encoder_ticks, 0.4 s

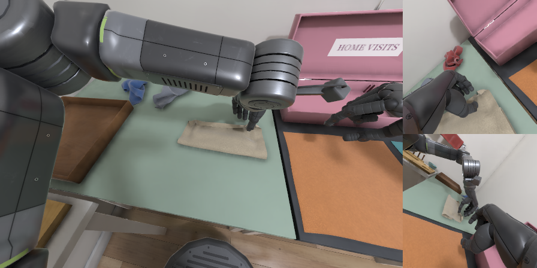R joints 100 78 -65 108 143 -58 -54, 497 -230 873, 13 48 -87, 22 84 50, 25, tips 15 19 124, 15 75 125, 6 43 74, -10 40 66, -22 39 59. L joints 139 10 -103 102 77 -77 95, 550 -50 817, 1 0 -100, -100 -1 -1, 26, tips 15 -25 124, 21 -67 126, 4 -66 126, -13 -67 122, -27 -71 110. Torso joints 75. Base. Head 12 32. Camera 261 16 1116, 59 17 -79, 19 -98 -7
3190,2937,1306,3276,3671,1385,1431,25,15,19,124,15,75,125,6,43,74,-10,40,66,-22,39,59,3624,2165,872,3208,2926,1167,3126,26,15,-25,124,21,-67,126,4,-66,126,-13,-67,122,-27,-71,110,75,0,0,2048,2180,2407

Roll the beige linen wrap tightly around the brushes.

3190,2937,1305,3276,3671,1385,1430,25,15,19,124,15,75,125,6,43,74,-10,40,66,-21,39,59,3634,2216,877,3256,2928,1160,3120,13,15,-32,124,21,-60,126,4,-60,126,-13,-61,121,-28,-62,109,75,0,0,2048,2180,2407
